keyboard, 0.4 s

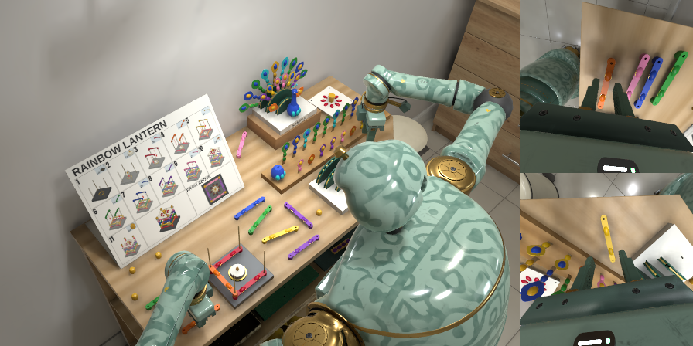R 327 1088 1087, 0 100 0, 5 0 -100, 44. L -148 1134 526, 0 100 0, -62 1 79, 26. Base. Camera 1166, 0 76 65, 100 0 0

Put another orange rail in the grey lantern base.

L> f15
